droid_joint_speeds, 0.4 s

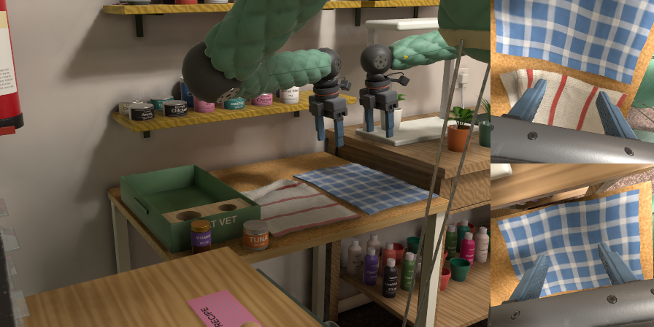R joints 29 58 -60 114 -130 86 -26, 574 -362 170, -3 -13 -99, -97 24 0, 70. L joints 50 13 -84 93 54 -81 -25, 617 -186 168, -3 -13 -99, -97 24 0, 70. Torso joints 930. Base. Camera -290 972 551, 70 -65 -30, -68 -73 -1

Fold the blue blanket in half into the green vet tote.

[0.00, 0.00, 0.00, 0.00, 0.00, 0.00, 0.00, 0.36, 0.00, 0.00, 0.00, 0.00, 0.00, 0.00, 0.00, 0.36, 0.000, 0.031, 0.000, -0.063]
